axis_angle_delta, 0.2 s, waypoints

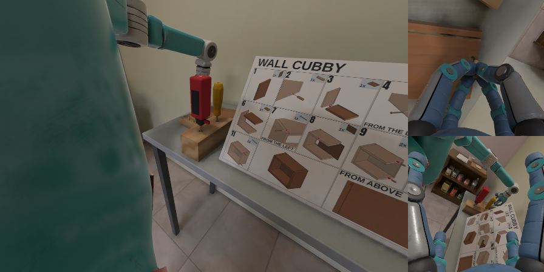R 342 -94 412, -40 91 -7, 90 37 -24, 126, tips 0 -73 123, 72 0 123, 0 72 123, -72 0 123. L 433 650 59, -10 9 -99, -99 -1 10, 1, tips 0 5 123, 6 0 122, 0 -9 124, -8 0 123. Base. Head 60 33. Camera 122 77 295, 43 73 -54, 86 -51 0

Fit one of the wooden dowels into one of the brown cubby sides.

right position: 0.0 0.0 0.1
left position: 0.0 0.0 -0.2; rotation: 0.63 0.78 0.00 6.0; gripper: 0.0; thumb: -0.2 -2.2 -1.7; index: -2.9 -0.5 -2.3; middle: -0.3 4.0 -4.2; ring: 3.7 -0.4 -3.8
head: -0.1 0.0
